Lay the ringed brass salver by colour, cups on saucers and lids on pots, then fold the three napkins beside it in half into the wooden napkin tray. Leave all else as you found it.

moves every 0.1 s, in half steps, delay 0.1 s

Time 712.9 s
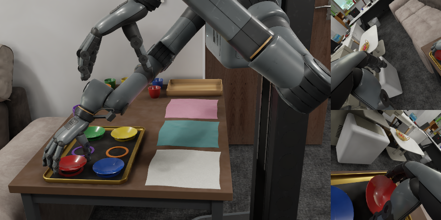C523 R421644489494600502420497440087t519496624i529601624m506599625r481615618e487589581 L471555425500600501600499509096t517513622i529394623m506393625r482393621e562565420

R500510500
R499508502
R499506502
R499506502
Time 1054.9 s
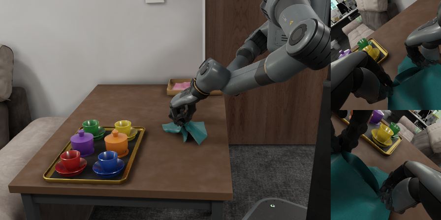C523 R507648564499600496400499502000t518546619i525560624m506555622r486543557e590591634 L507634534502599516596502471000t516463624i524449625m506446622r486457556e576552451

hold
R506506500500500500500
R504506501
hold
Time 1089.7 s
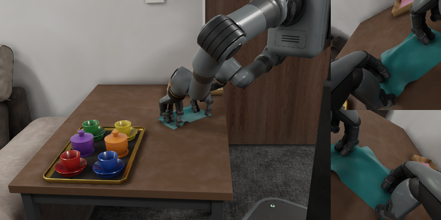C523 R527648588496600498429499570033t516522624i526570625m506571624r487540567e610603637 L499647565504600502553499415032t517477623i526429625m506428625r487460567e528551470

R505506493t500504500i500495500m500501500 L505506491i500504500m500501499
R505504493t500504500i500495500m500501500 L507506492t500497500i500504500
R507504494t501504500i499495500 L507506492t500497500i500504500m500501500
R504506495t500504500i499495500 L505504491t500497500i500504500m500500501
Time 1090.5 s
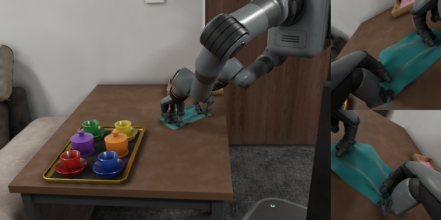C523 R529648587496600497429499570018t517532624i525560625m506572624r487540567e611604636 L500647564504600502553500415021t517469623i525439625m506425625r487460567e529550469

R505504493t500504500i499493499 L505506491t500497500i500505500m500501499
R505504493t500504500 L505506491t500497500i500505500
Rt500504500i499494500 Lt500497500i500505500m500501500
R504504495t500504500i499495499 L502504494t500497500i499505500m500500501
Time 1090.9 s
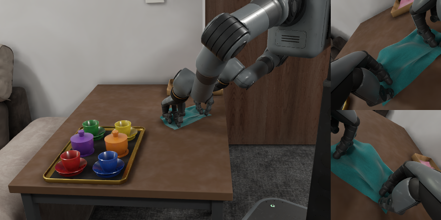C523 R529648586496600497429499570010t517536624i524554625m506572625r487540567e611604636 L501647563504600502553500415015t517466623i524445625m506423624r487460567e530550468

Rt500504500i500495499 Lt500497500i499506499
Rt500505500 L501506496t500497500
R501506498t500505500 Lt500497500m500501500
Rt500506500m500499500 Lt500496500
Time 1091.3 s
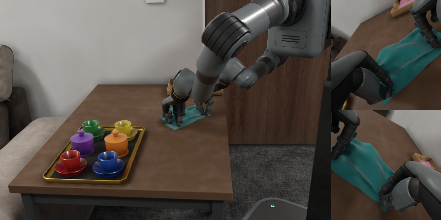C523 R530648585496600497429499570006t516539624i524551625m506573625r487540567e611604635 L502647562504600502553500415010t517463624i524450625m506422625r487460567e530550468

Rt501507498m500497499 L501506496t500496500
R500506500t502515494i499492497m500492498r500500498 Lt500495500
Rt503523490i499487495m500488497r500500497 L501506496t500494500
Rt504525489i499486494m500489497 Lt500494499m500501500
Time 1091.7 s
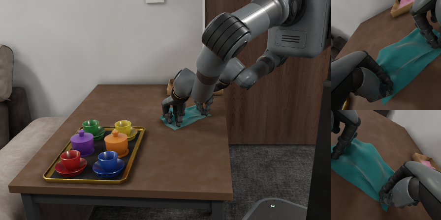C523 R530648585497600497429500570002t516542624i524551625m506570624r487540566e611604635 L502647562504600502553500415009t517462624i524450625m506422625r487460567e530550468

Rr500500497 Lt500493499i500501500
Ri499485494r500500497 Lt501487496i499507498m500506499r500500499
Rr500500497 Lt503479492i499512496m500510498r500500497
Rr500500497 Lt504474488i499515494m500513497
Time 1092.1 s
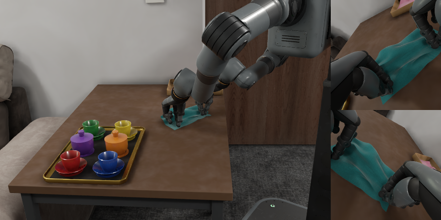C523 R530648585496600497429500570000t513548622i524550625m506561622r487540562e611604635 L502647562505600502553499415007t516459625i524448625m506422625r487460566e530549468

Rm500497499r500500497 Li499516493m500510497r500500497
Rt507519492 Lt505476489m500506498r500500497
Rr500501498
Rr500501498 Lt506477490r500500497
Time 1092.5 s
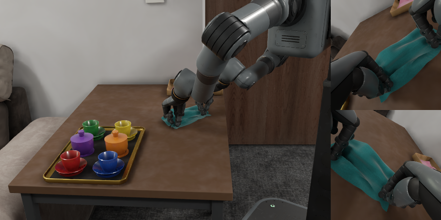C523 R530648585496600497429500570000t512550621i524549624m506560622r487540559e611604635 L502648562505600502553499415000t514454623i524450625m506435621r487460563e530549468

Lr500500497
Rt507518492r500501499
Lr500499497
Rm500497499r500501499
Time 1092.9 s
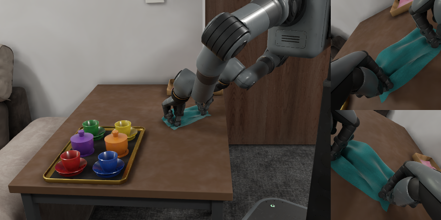C523 R530648585496600497429500570000t512550621i524549624m506560622r487542557e611604635 L502648562505600502553499415000t512452622i523453624m506436621r487460559e530549468

Lm500501500
Lr500499499
R502502501
Lr500499499
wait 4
Rt507518492
hold
hold
hold
L498500499
R499500502
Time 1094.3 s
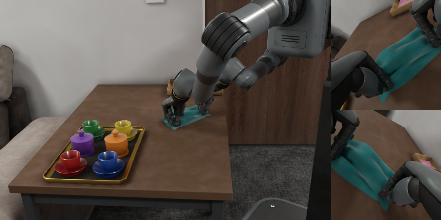C523 R530648585497600497429500570000t512551621i524549624m506560622r486542556e611604635 L502648562505600502553499415000t512451622i523453624m506436621r486457556e530549468

R499498502 L499498502
R499496502 L499496502
R499494502 L499492502
R497492501 L499490504
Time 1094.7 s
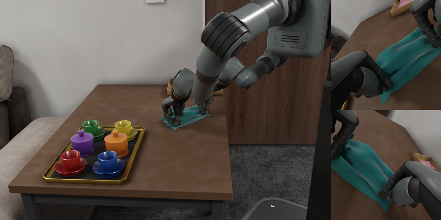C523 R530647585497600497429500570000t512550622i524549624m506561622r486542556e611604635 L502647562505600502553499415000t512451622i523453623m506436621r486457556e530549468

R497490501 L499490504
R497488501 L499490504
R499486504 L499486504
R499486504 L497486503
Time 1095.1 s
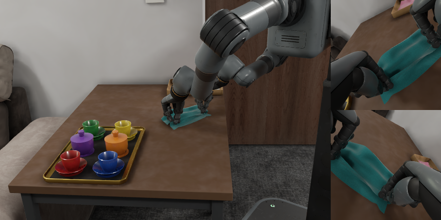C523 R529645586497600497429500570000t512550622i524549624m506561622r486542556e611604636 L501645563505600502553499415000t512451622i523453623m506436621r486457556e529547468

R497488503 L499488504
R497488503 L499490502
R499490502 L499490502
R499494502t507515492i499490495 Lt507480492
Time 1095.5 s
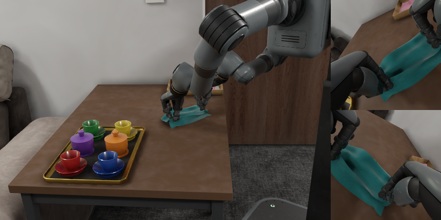C523 R529643586497600497429500570000t512550622i524549624m506561622r486542556e610604636 L501643563505600502553499415000t512451622i523453624m506436621r486457556e529545469

Rt507512493i499492496m500498499r500501499 L500498500
Rt505504497i500496498m500502501r500501498
Rt503496500i500501500m500505502 Lt508479491m500502500
Rt503496501i500502501m500505502r500500501
